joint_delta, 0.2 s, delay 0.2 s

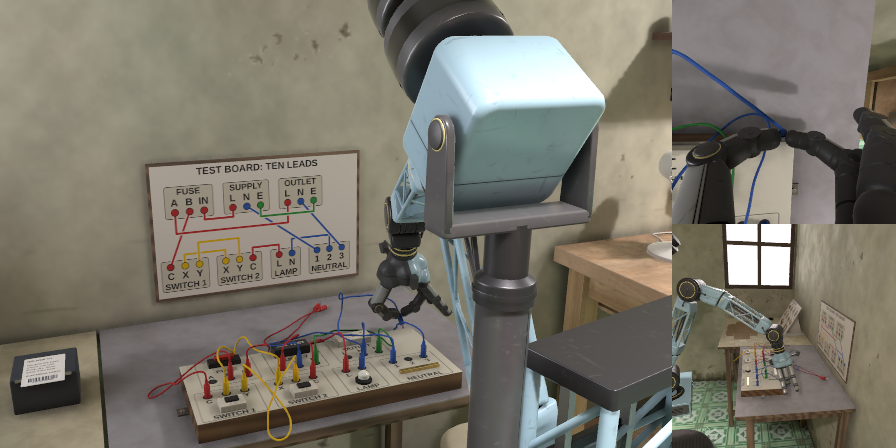R joints -4 16 -29 106 7 44 74, 674 -246 888, 23 -15 -96, -20 -97 11, 5, tips 0 -16 158, 30 99 174, 0 12 161, -30 109 170. Torso joints 239. Camera -469 645 1519, 82 -51 -27, -53 -85 0

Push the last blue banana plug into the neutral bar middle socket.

R506569496392482697517495t500504497i500502499m500495497r500501499
